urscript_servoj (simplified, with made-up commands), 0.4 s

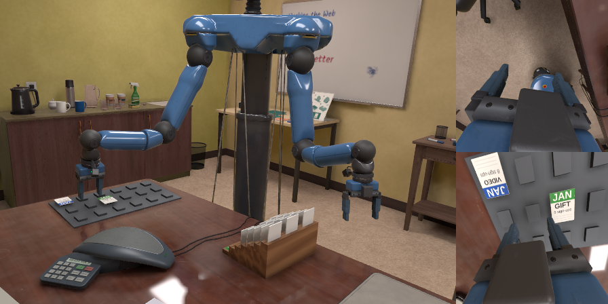R joints 31 24 74 -10 -99 90, 490 -506 68, -10 -15 -98, -84 54 1, 61. L joints 42 6 104 0 -104 -20, 384 490 88, 8 7 -99, 38 -93 -4, 94. Torso joints 678. Base. Camera 1621 357 598, -93 -26 -25, -28 96 3
right: servoj([0.5358, 0.4265, 1.2919, -0.1825, -1.7275, 1.5775])
right: rq_move(89)
left: servoj([0.7328, 0.1058, 1.8157, -0.0019, -1.8178, -0.3483])
left: rq_move(0)
set_torso([0.678])
set_base([0.000, 0.000, 0.0000])

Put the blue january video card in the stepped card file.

right: servoj([0.5968, 0.6403, 0.8525, -0.4161, -1.4833, 1.5730])
set_base([0.000, 0.000, -0.0003])
